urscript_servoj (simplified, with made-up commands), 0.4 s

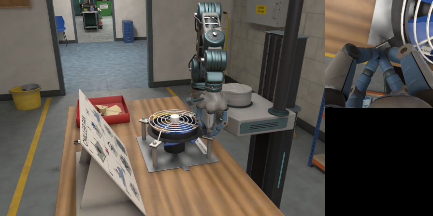R joints 13 -86 13 110 0 57 -166, 323 302 121, 0 0 -100, -51 -86 0, 6, tips 0 -12 157, 13 0 158, 0 13 158, -13 0 158. Torso joints 597. Base. Camera 723 1159 597, -23 -90 -38, -97 25 -1
servoj([0.2214, -1.4979, 0.2196, 1.9219, -0.0046, 0.9996, -2.8952])
rq_move(246)
set_thumb([0.000, -0.012, 0.157])
set_index([0.013, 0.000, 0.158])
set_middle([0.000, 0.013, 0.158])
set_ring([-0.013, 0.000, 0.158])
set_torso([0.597])
set_base([0.000, 0.000, 0.0000])

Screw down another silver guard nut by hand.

servoj([0.2772, -1.5588, 0.2548, 1.8868, 0.0023, 0.9968, -2.0290])
rq_move(248)
set_index([0.012, 0.000, 0.157])
set_middle([0.000, 0.012, 0.157])
set_ring([-0.012, 0.000, 0.157])
set_base([0.000, 0.000, 0.0003])
